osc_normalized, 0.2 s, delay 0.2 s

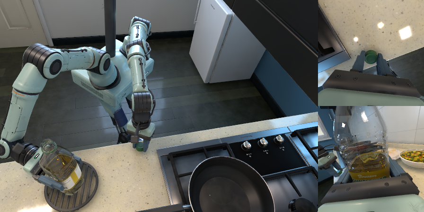R 249 -614 1033, 98 18 0, 18 -98 -1, 81. L 345 -362 925, 10 -15 -98, -98 -17 -8, 35. Camera 583 -732 1702, -28 58 -76, 85 52 8

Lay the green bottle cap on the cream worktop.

[0.000, 0.000, 0.000, 0.000, 0.000, 0.000, -0.66, 0.000, 0.000, 0.000, 0.000, 0.000, 0.000, 0.37]
